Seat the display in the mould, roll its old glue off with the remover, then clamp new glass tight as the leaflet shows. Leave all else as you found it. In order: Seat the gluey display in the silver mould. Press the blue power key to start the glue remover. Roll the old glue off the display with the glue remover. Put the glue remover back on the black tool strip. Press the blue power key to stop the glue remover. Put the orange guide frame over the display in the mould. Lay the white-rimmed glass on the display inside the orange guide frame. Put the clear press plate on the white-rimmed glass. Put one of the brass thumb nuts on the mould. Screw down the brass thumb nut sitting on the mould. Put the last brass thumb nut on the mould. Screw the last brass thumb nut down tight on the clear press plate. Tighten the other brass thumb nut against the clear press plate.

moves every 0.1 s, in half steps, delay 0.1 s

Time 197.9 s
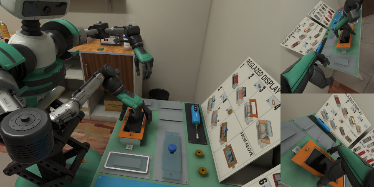C531 R494619396502600491599497484096t515489623i523604625m507605625r490541565l479539559e439573324 L503599460501600499441501581042t515482624i524425625m506424625r490460566l479461560e439564547

R499448502
R497452500
R500466500
R500484500
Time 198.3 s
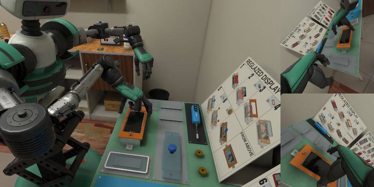C531 R494609396502600491599497485096t515489623i523604625m507605625r490541566l479539559e439570325 L503599460501600499441501581042t515482624i524425625m506424625r490460566l479461560e439564547

hold
hold
Li500499500
Lt515495501i501489500m500496501r500500502
Lt541473493i502468496m500479503r500500516l500501506
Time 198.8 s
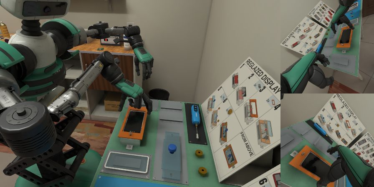C531 R494608397502600491599497484096t515489623i523604625m507605625r490541566l479539559e440569325 L503599460501600499441501581043t516482624i524424625m506424625r490460566l479461560e439564547

Lt551451477i503447483m499453498r497474548l496493529
Lt535437461i502451477m498440485r493423546l487459543
Lt500437455m498453480r493403515l479425522
Lt487461471r496427487l485427495
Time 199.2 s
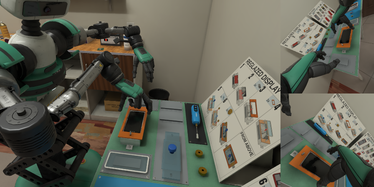C531 R494608397502600491599497484096t515489623i523604625m507605625r490541566l479539559e440569325 L503599460501600499441501581043t572426595i527368608m505368619r485411621l468440601e439564547

Lt491486489i500492493m500489491r499469483l495466490
Lt497500502i500498499m500502502r500490492l500492495
Lt497509511i502507507m500549519r501520512l501507505
Lt487514516i502522517m500597498r505577513l508542511
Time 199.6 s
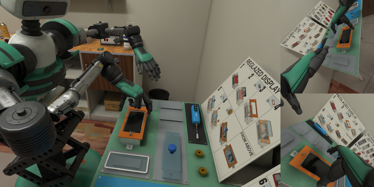C531 R494608397502600491599497485096t515489623i523604625m507605625r490541566l479539559e440569325 L503599460501600499441501581028t561400577i527360601m504356611r483360602l459386593e439564547

Lt478518515i502526518m501594456r507600474l516574488
Lt478514509i501519511m502554442r506572441l516565460
Lt485507502i500512506l514531455
Lt494503500m500501488
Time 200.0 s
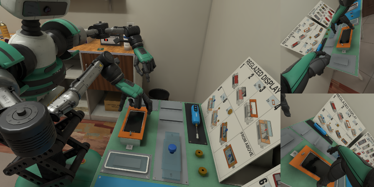C531 R494608397502600491599497484096t515489623i523604625m507605625r490541566l479539559e440569325 L503599460501600499441501581000t536419594i529387620m505460574r490463571l477463572e439564547

Lt499503500m500500494r500499494
R500500497t500505501i500496501m500497500 Lt500502501m500499495l500500497
R498498493500492500500t500508501i500494501m500495500 Lt500502501
R497498485498486499500i500494500m500495500 L498500496l500500498
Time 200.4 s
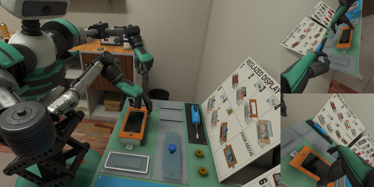C531 R494608396502600491599497485096t515492624i523602625m507603625r490541566l479539559e439569324 L503599461501600499441501581000t533421594i529390622m505460565r490462559l478463557e439564547

R497498476497478500500t500504500i500496500m500495500 L493500481498500499500l500500498
R496500471497472500500t500501500i500501500m500499500e459490462 L484502460498500496500
R494498466497466497500t500506501i500498501m500496501r500500499e448488456 L475504440500500494500l500499499
R495498462497464497500t500501500i500498500m500497500r500500501 L470506424498500493500
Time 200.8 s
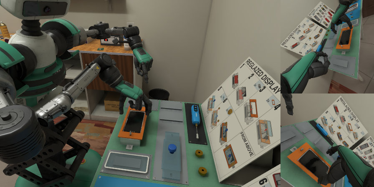C531 R494608392504599489600497502086t515498624i523598626m507598625r490541566l479539559e431568317 L501599455503600499441503580000t533422595i529390622m505460564r490462559l478463555e442564545

R495498459497462497500t500502500i500499500m500498500r500499500 L464506409496500492500
R495498459497460497500t500506500i500498500m500497500r500500499l500500499 L461506401496500492500
R494500461496460499500t500498500i500500499m499500500r500500501l500500501 L459506397496500492500
R494500461496462499500r500500501 L459508397495498490500e563514435
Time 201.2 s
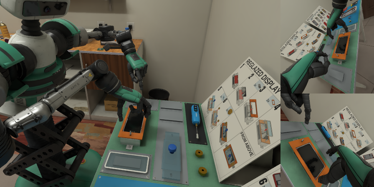C531 R493608384509599489596495529077t515503625i523595626m507595625r490540565l479539559e419567309 L494601437508600497441507580000t533422595i529390622m505460564r490462559l478462554e453568537

R495498459497462500500m500501500 L460508395495498490500e563514425
R495498459498460499500 L460508395495500490500e561514415
R495498459497460497500 L459506394495500490500
R495500459497462497500 L457508396496500492500
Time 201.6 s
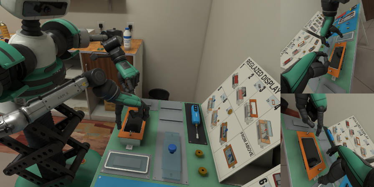C531 R492608376512599489584495553083t515498625i523596625m506595625r490540566l479539560e408565305 L486603416514599494441513580000t533422595i529390622m505460564r490462559l478462554e466570520

R495498459496462499500 L459508397496500492500
R495498459496460499500 L459508397495500490500
R495498459497460497500 L459508397495500490500e528508390
R495500459497462497500 L459508397495500490500e520504386
